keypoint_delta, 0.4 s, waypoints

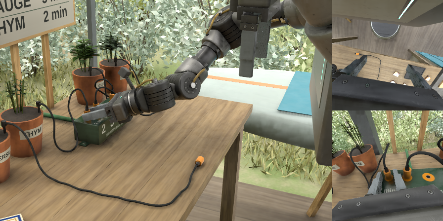R -202 486 1128, -93 34 16, 17 0 98, 31. L 150 202 710, 0 100 0, -37 0 -93, 110. Camera 562, 1 39 92, 100 -2 0

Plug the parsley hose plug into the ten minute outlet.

R519488497502505500499505491 L500500501
